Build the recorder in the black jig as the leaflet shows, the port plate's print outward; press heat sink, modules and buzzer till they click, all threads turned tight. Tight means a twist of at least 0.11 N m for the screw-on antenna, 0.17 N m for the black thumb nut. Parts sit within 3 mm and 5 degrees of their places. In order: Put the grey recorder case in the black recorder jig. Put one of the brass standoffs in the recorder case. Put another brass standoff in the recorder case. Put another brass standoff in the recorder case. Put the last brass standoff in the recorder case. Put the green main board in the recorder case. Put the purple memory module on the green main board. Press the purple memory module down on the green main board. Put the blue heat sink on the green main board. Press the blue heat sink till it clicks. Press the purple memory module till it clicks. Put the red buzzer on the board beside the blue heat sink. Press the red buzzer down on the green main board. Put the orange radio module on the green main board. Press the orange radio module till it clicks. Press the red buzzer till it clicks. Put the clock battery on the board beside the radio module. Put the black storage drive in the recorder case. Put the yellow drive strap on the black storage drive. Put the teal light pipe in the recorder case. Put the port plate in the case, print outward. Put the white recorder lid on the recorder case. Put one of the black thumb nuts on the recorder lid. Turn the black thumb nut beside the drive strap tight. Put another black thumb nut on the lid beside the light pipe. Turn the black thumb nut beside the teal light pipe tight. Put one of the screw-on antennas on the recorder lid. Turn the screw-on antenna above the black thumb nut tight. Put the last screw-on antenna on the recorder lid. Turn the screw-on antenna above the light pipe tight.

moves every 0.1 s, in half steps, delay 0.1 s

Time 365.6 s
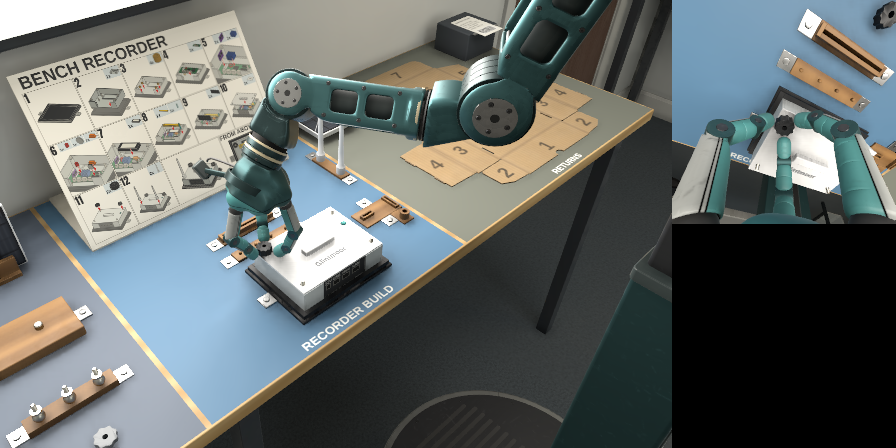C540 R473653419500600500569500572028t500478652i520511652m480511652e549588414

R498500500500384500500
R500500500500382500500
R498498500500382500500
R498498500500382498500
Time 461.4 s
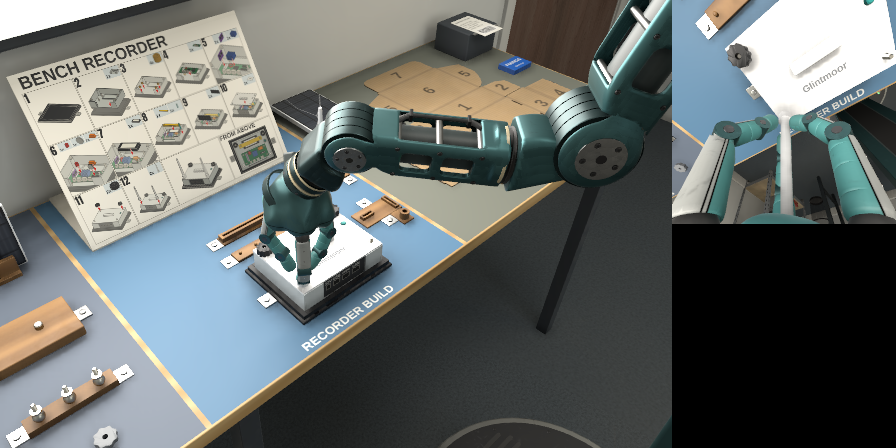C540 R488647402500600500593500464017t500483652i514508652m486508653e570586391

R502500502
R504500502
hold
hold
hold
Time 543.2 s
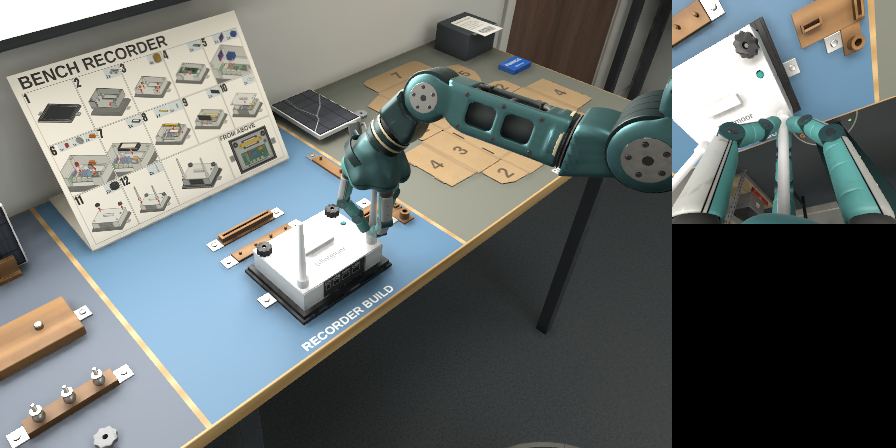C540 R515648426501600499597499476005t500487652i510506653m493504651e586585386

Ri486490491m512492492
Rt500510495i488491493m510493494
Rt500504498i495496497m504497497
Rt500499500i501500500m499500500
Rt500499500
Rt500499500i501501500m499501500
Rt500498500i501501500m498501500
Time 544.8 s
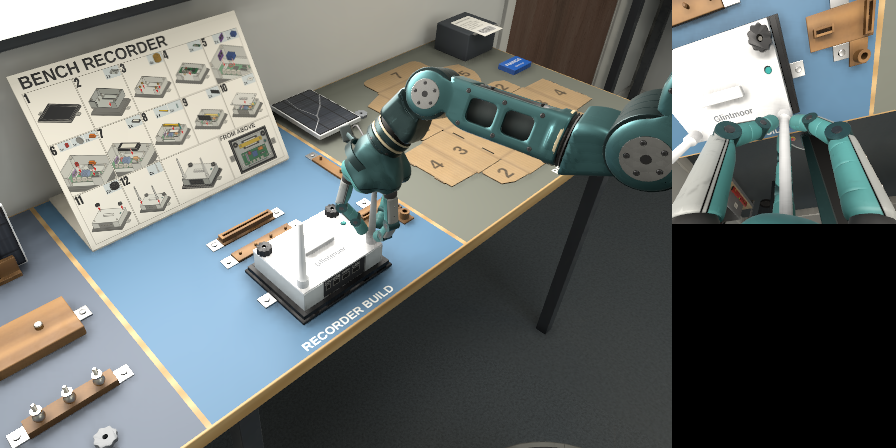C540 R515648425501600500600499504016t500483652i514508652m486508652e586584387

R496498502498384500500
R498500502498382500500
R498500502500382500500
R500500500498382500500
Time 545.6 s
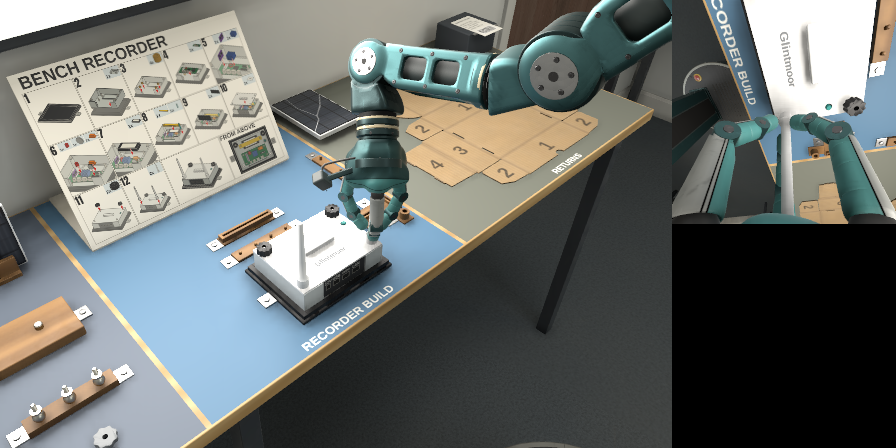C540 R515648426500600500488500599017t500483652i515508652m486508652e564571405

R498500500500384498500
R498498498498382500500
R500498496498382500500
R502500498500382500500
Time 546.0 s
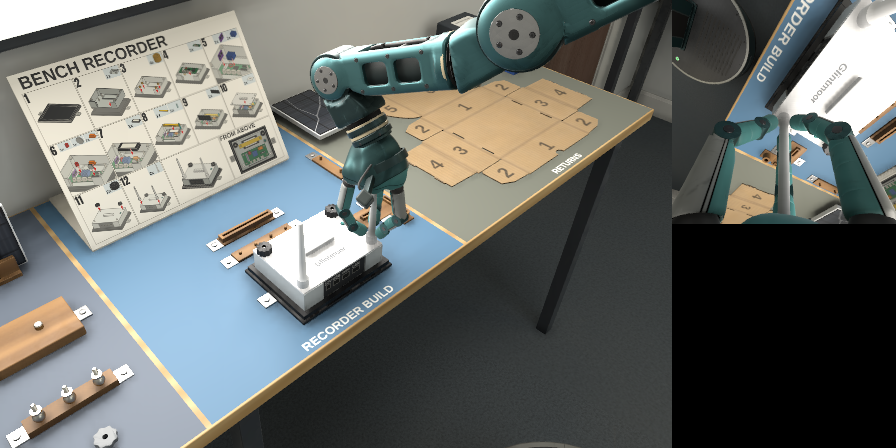C540 R514648426500600500419500559017t500483652i515508652m486508652e551560407

R500500498500382500500
R502500498500382498500
R500500500500384500500
R502500500500384500500
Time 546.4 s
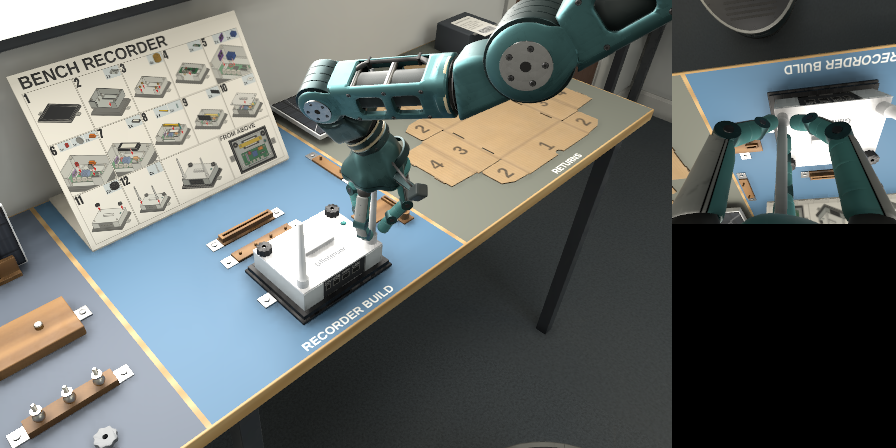C540 R514648426500600499402500480017t500483652i515508652m486508652e552564399

R502500500500382500500
R502500498502382500500
R502500498500384500500
R502500500500382500500
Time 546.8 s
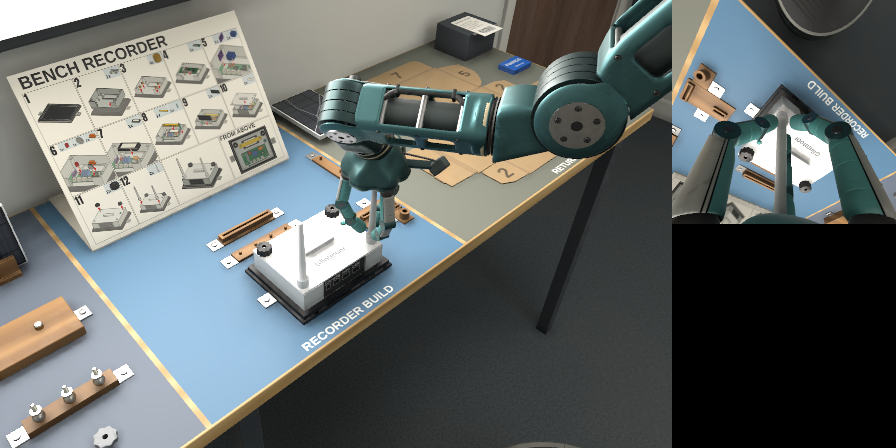C540 R514648426500600500448500414017t500483652i515508652m486508652e564575390

R502500500500384500500
R502502500500384500500
R502502500500386502500
R500500500500392502500
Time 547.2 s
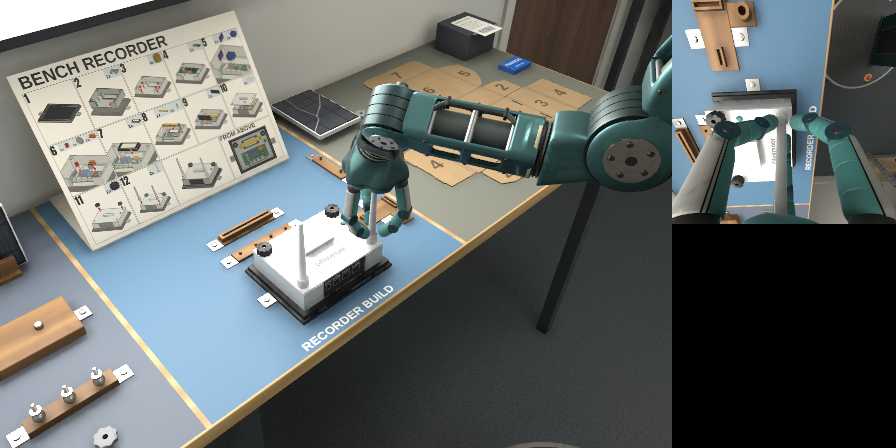C540 R514648426501600500527499404017t500483652i515508652m486508652e578582385

R500500502500408502500
R500500502500446502500
R500500502500480500500
hold
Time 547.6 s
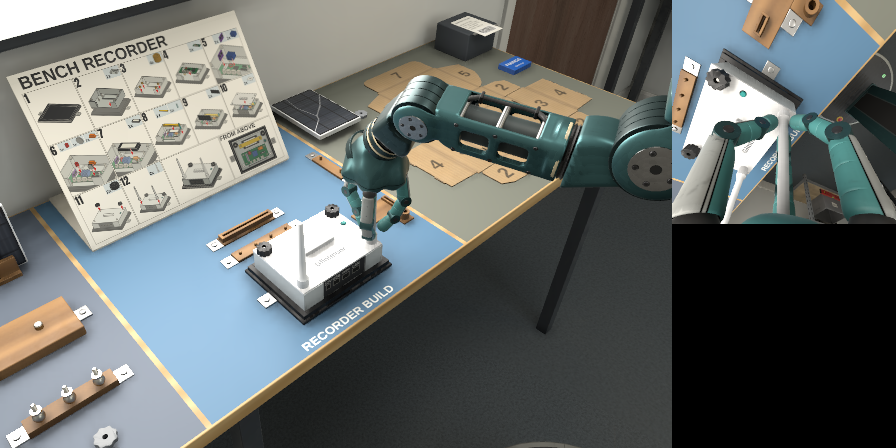C540 R514648426500600500572500430017t500483652i515508652m486508652e586585384

hold
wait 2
R502502500
R502502498
hold
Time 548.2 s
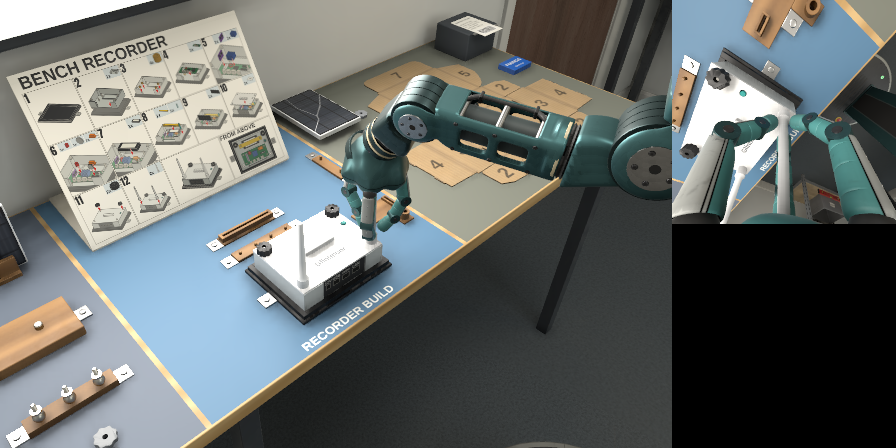C540 R514648426500600500572500431017t500483652i515508652m486508652e586585384

hold
hold
Rt500504500i497498500m503498500
Rt500505500i496498500m504498500
Rt500503500i496498500m505497500
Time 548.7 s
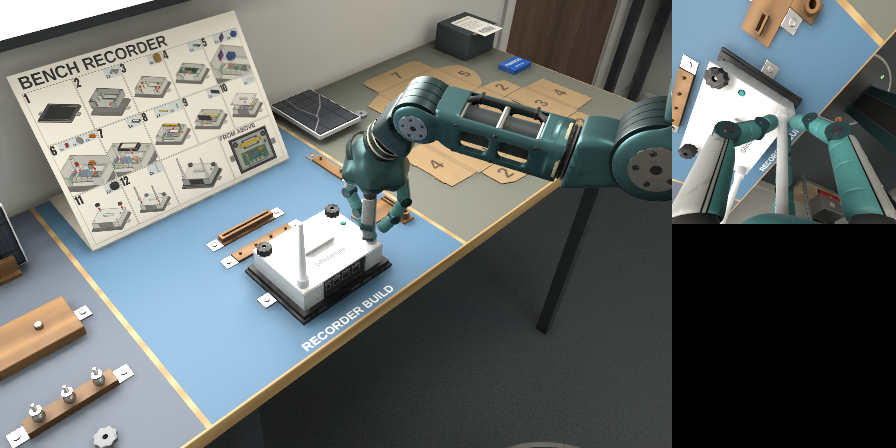C540 R515648425501600500572500431016t500484653i514508652m486508653e586585384

R502500500t500499500i496498500m505497500
Ri499500500m505497500
Rm505497500
Rt500504498i497498498m503498498
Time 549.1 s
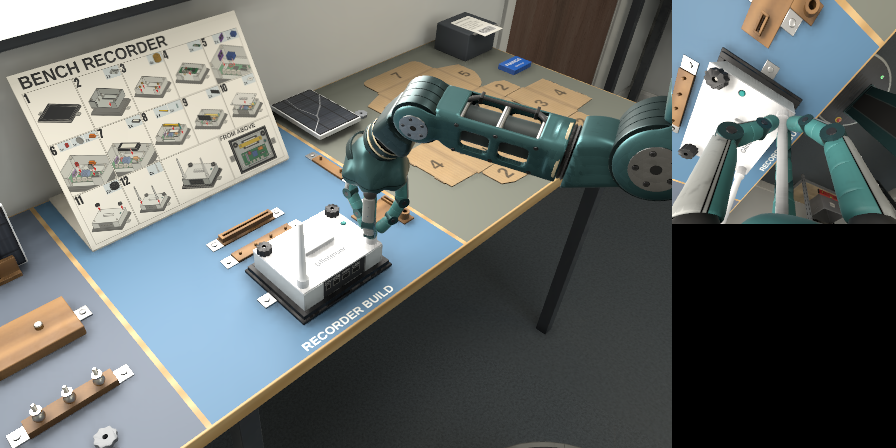C540 R515648425500600500572500431009t500484653i511506653m492505653e586585384

Rt500512495i487493493m511493492
Rt500518491i480488487m519489486
Ri482489488m517490487
R500498502500512500500
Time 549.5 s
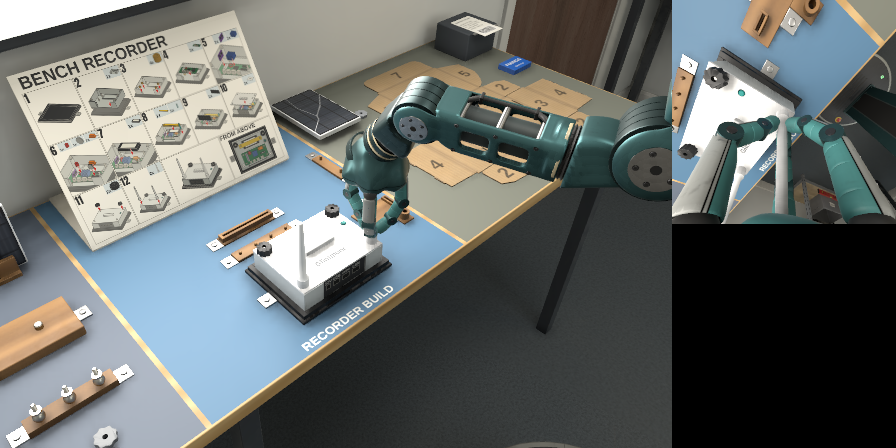C540 R515648425501600500572499431005t500486652i509505652m494504652e586585384

R500500500500548500500i483490489
R498500500500584500500m516490488
R498500500500604500500
R498500500500612500500t500517491i482489488m517489487
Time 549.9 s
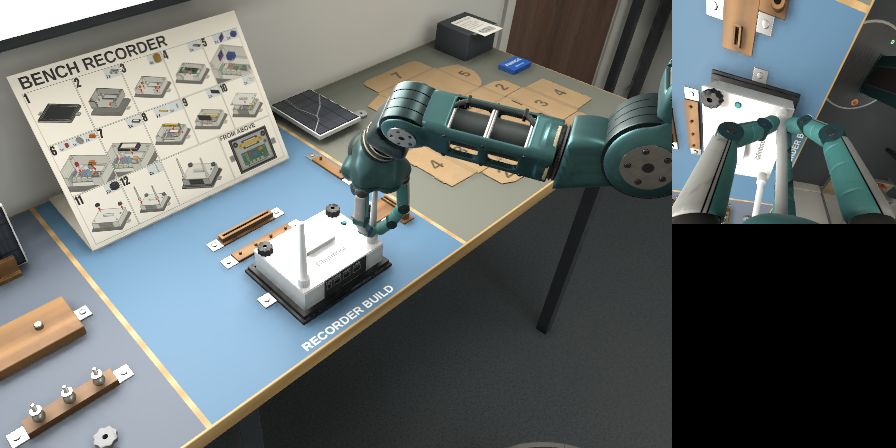C540 R515648426500600499540499408004t500486652i509505652m494504652e583584384

R500500500500614500500t500519490i480487486m520488485
R500500500500614500500t500521488i478486483m522486482
R502500500500614498500t500522487i477486482m523486481
R504500500500614498500t500520489i480487485m520487484
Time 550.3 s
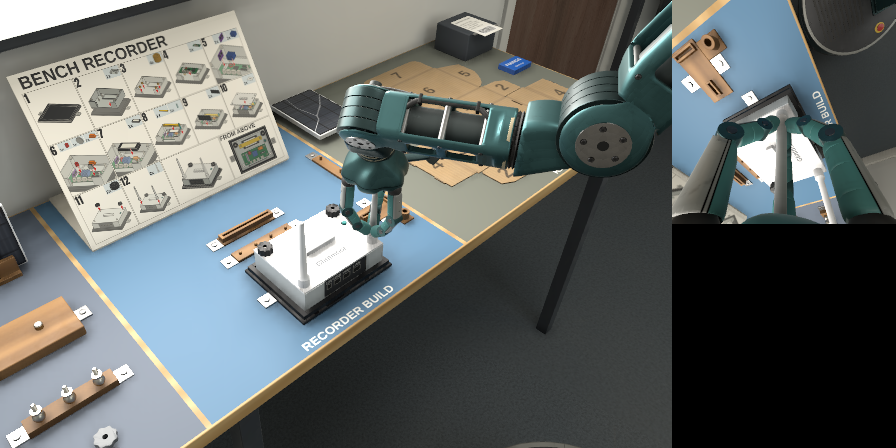C540 R514648426499600500462499407004t500486652i508505651m494503652e571579387

R504500498500614498500i478486484m522486483
R504500498500614500500t500522487i477485482m523486481
R504500498498614500500i477485483m523486482
R504500498498614500500i477485483m522486482
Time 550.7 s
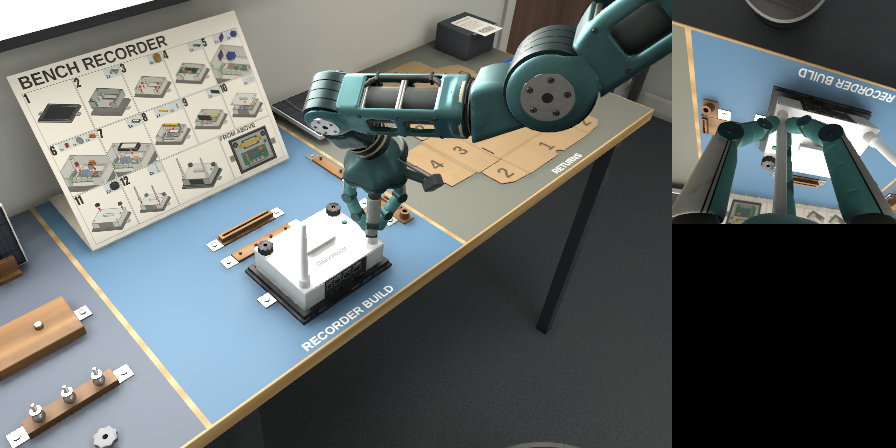C540 R514648426499600501407500463004t500486652i508505651m494503651e557570394

R504500498498614500500i477485483m522485482
R502500496498614500500i477485483m522485482
R500500496498614500500i478485483m522485482
R500502496498614500500i478485483m522485482
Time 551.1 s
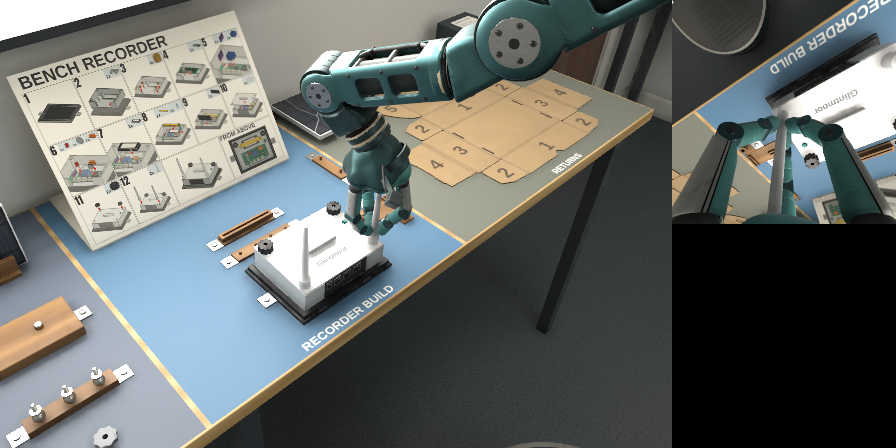C540 R515648426500600501409500541004t500486652i508505651m494503651e550560404

R500502496498616500500i478485483m522485482
R500502496498616502500i478485483m522485482
R497502494500614502500i478485483m522485482
R497502494500614502500i478485483m522485482
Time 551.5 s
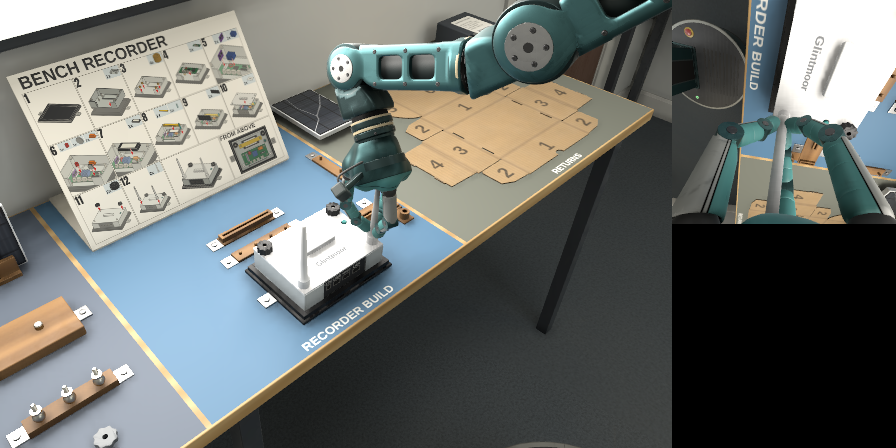C540 R515648427501600500467500594004t500486652i508505651m494504652e556564408

R497502492500614502500i478485483m522485482
R495502492500608504500i478485483m522485482
R495500492500570504500i478484483m522485482
R495500492500528502500i477484483m522484482
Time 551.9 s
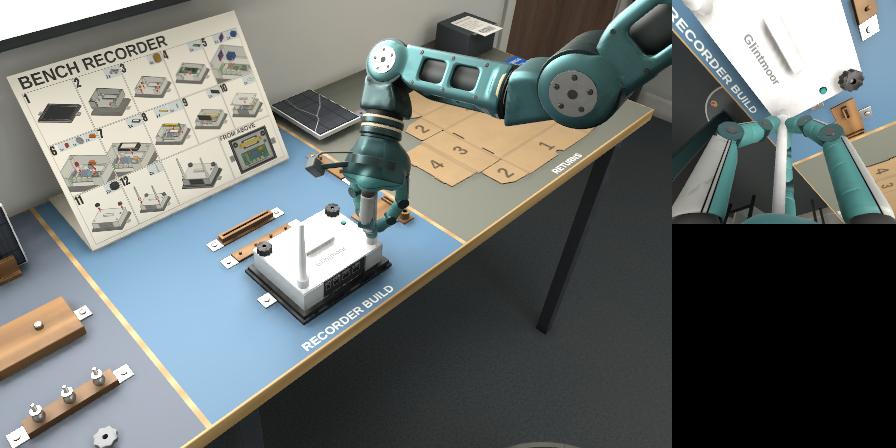C540 R515648427501600500541500591004t500486652i509505651m494504652e570575403

Ri477484482m522485482
Ri477484482m522485482
Rt500516491i482488487m517488487
Rt500506497i494495496m506496496
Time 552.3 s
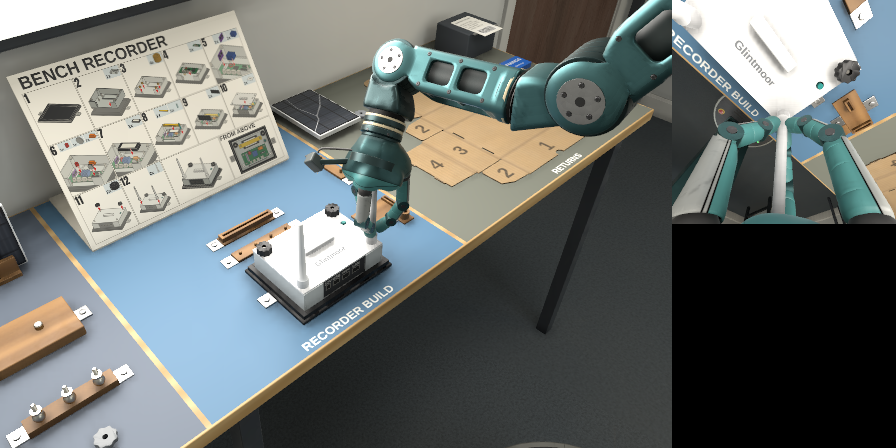C540 R515648427501600499546500589004t500486652i509505652m494504652e572576401

Rt500499500i501500500m499500500
Rt500499500
Rt500498500i501500500m499501500
Rt500497500i500500499m499501499
Rt500498500m499501499
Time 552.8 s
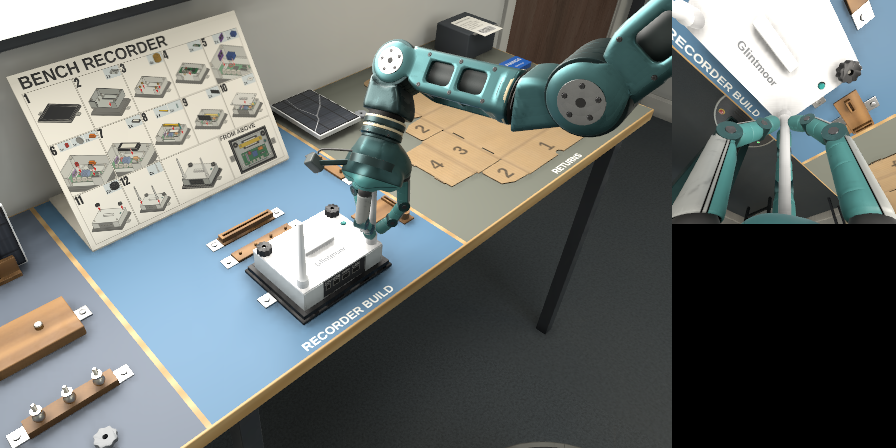C540 R515648426501600499546500589010t500485652i513507653m491505652e572576401

Rt500501500
R498500500502508502500
R498500500502546502500
R498498500502590502500i497499499
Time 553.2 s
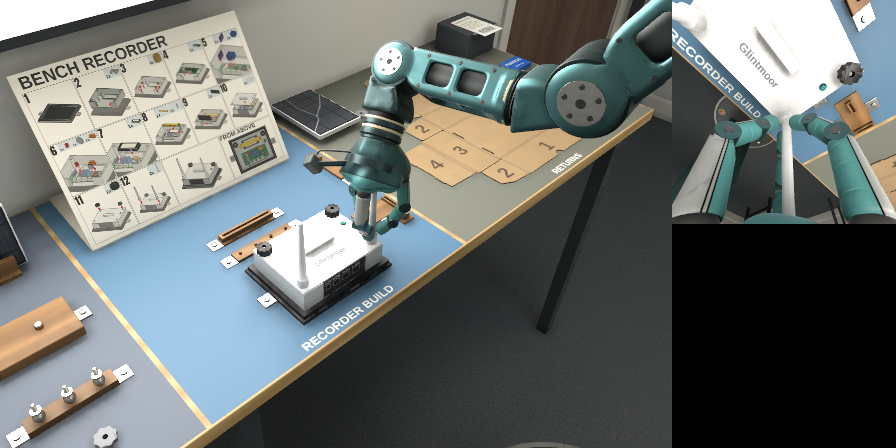C540 R515648426501600500547500588012t500484652i514508653m490506652e573577401

R500498500502614500500i497499498
R502498500500618500500
R500498500502616502500
R500500500502610502500
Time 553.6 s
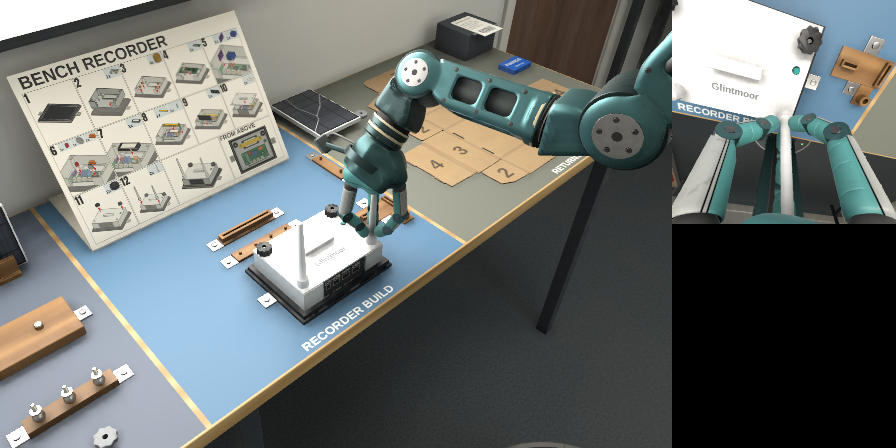C540 R515648426501600499593499537011t500485652i513507652m490506652e582582392

R498498500502574502500
R496498500502534502500
hold
Ri498499500
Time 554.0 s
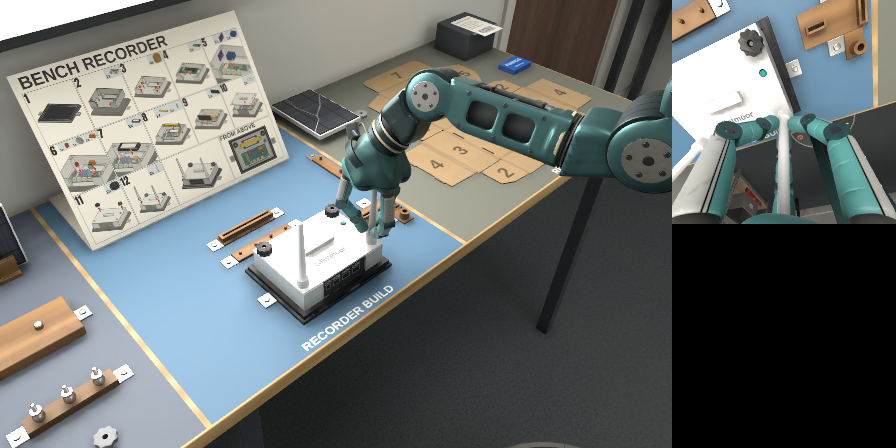C540 R515648426500600499599500484011t500485652i512507651m490506652e587585387

hold
R500500500
R500500500500484500500
R502502502500444500500
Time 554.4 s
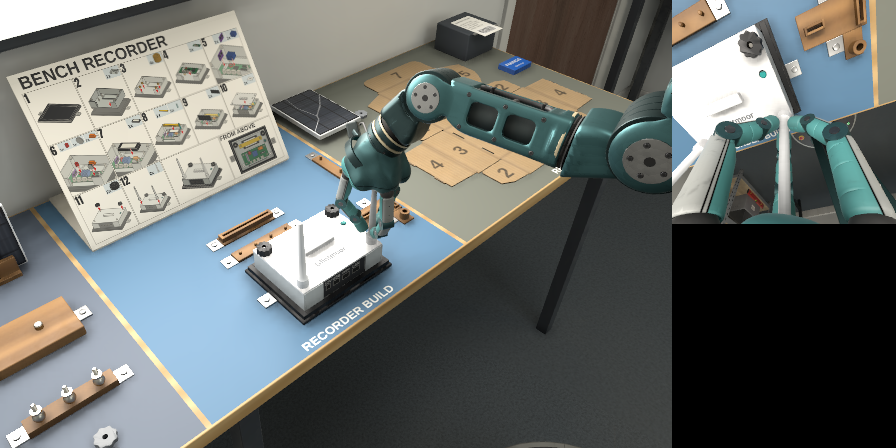C540 R515648426500600500599500484010t500485652i512507652m490506652e587585387

R502502502500408500500i499499500
R500500502500394500500
R498500502500390500500
R496500500498390500500
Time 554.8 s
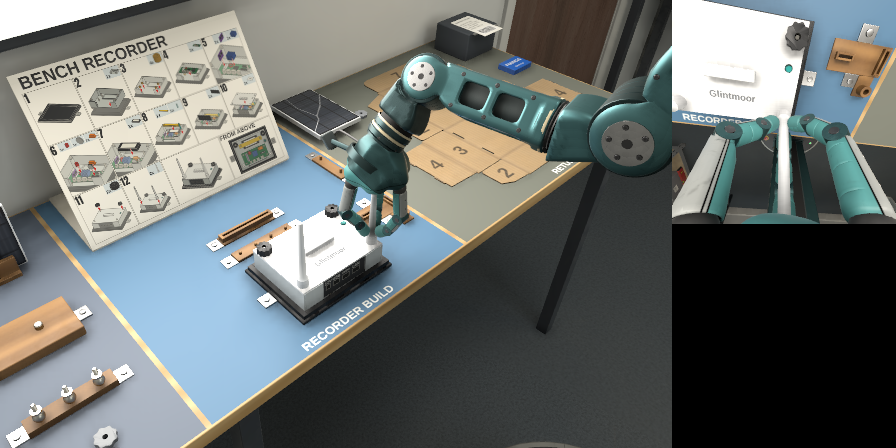C540 R515648426500600501590500544011t500485652i512507652m490506652e583583392

R498500500498390500500
R498498500500392500500
R500498500500392500500
R500500500500392498500i499499499
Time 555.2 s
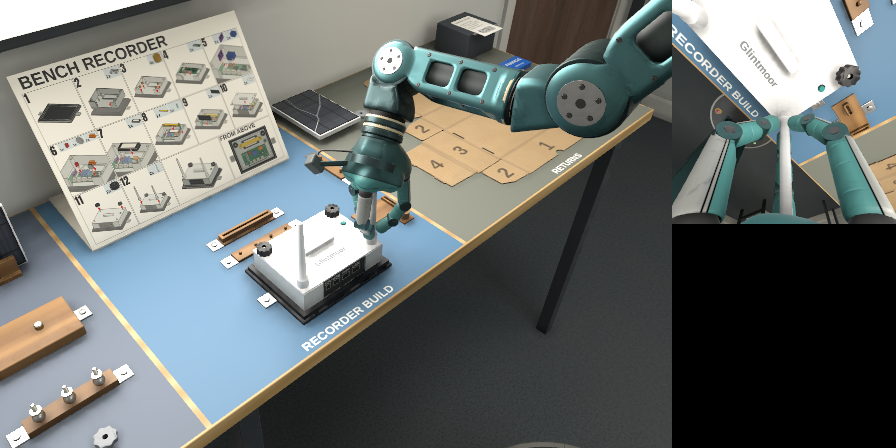C540 R515648426500600501533500594011t500485652i512507652m490506652e573576401

R500500498498408498500
R498498498498446500500
R500498498500480500500
Ri499499499
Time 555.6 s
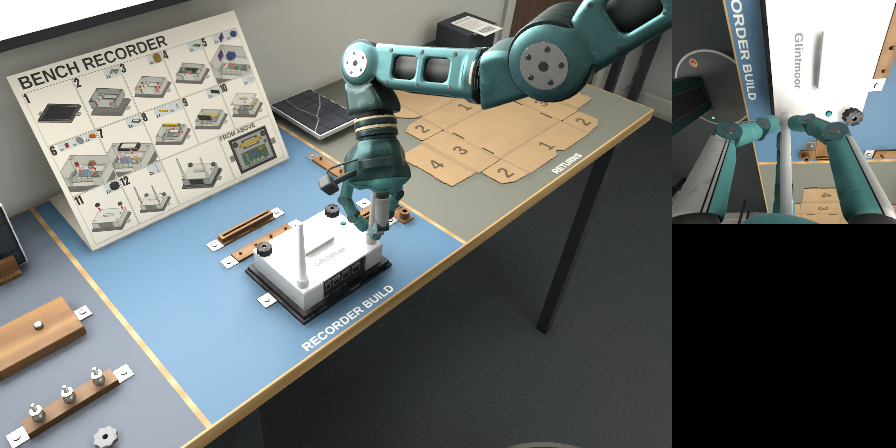C540 R515648426500600499481500598012t500485652i512507652m489506652e562568407

Rm502499500
hold
Rm502499499
R498500500m502499499
Ri498499499m502499499
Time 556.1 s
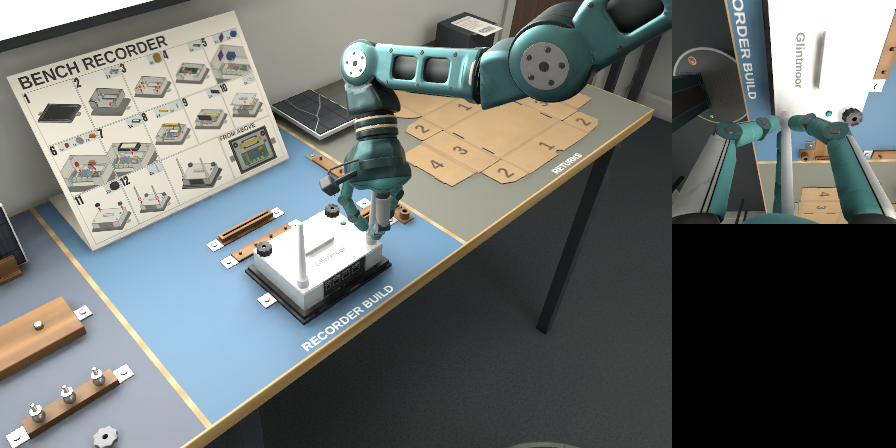C540 R515648426500600500481500598012t500485652i513507652m489506652e562568406

R498500500m503499499
Ri498499499
hold
Ri500500499m501499500
Rt500504501i501501501m501500500
Rt500504500m500500499
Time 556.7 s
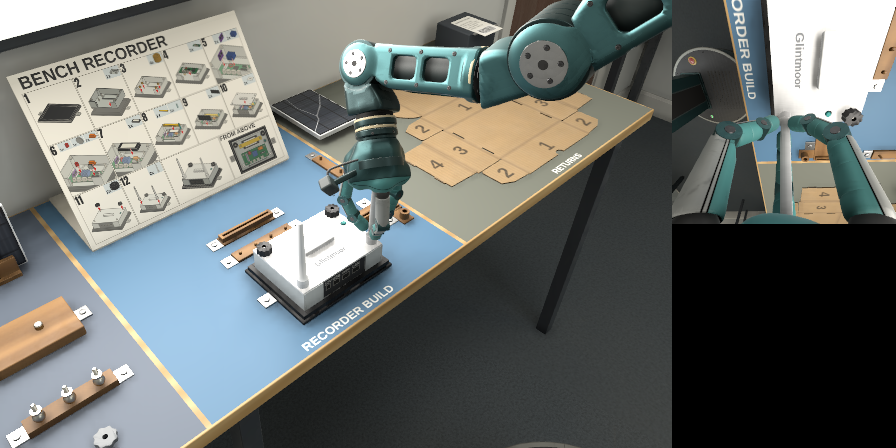C540 R515648426500600500481500598011t500485652i512507651m489506653e561568407

Rt500505500i502501501m500500499
Rt500505500
Rt500501499i498499499m502499499
Rt500506496i490494495m510494495
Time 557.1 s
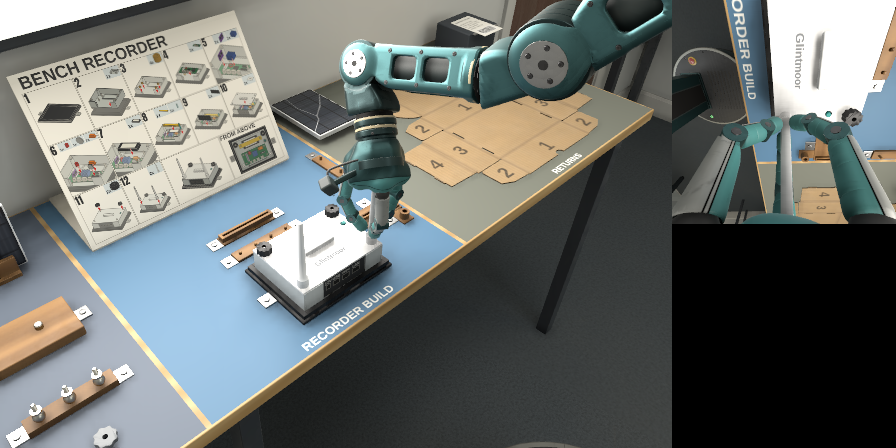C540 R515648426500600500481500598010t500490653i514508653m488507652e561568407

Rt500508495i487492493m513492493
R498498502500502500500t500509495m513493492
R498498500500514500500t500511494i486492492m515491490
R500498500500532500500t500513493i484491490m518490488
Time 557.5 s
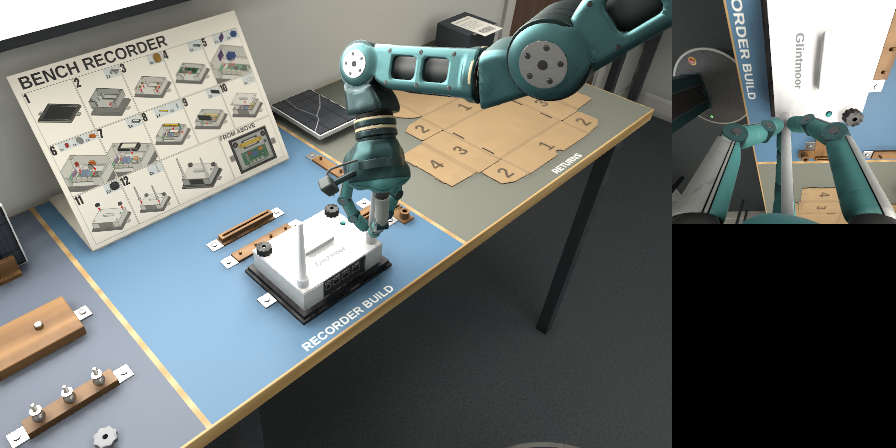C540 R515648426500600500482500598006t500491652i511506651m490506652e561568407

R500500500500552500500
R500500500500568500500i484491490
R500500500500578500500
R502498500500586502500
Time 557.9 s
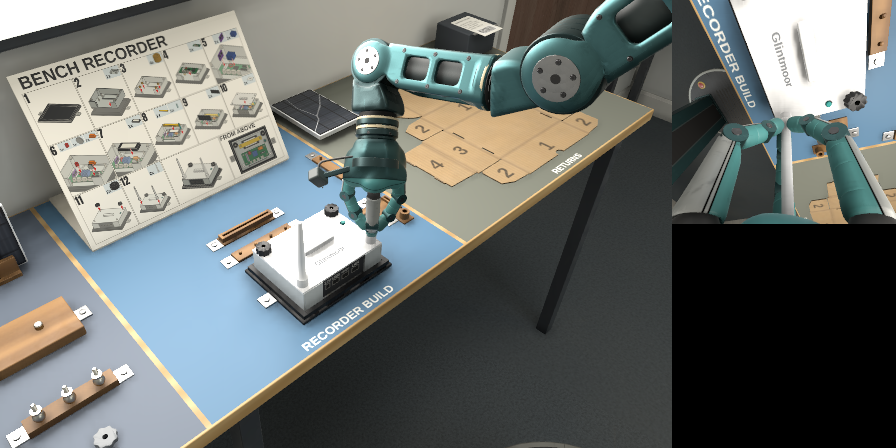C540 R514648426500600500514500599005t500491651i511506651m490506651e567572405

R502498500500588502500
R502500500500588500500t500514492i481490488m520489487
R500500500500588500500t500512493i483491490m517490489
R502500500502588500500t500513493i482490489m518489488
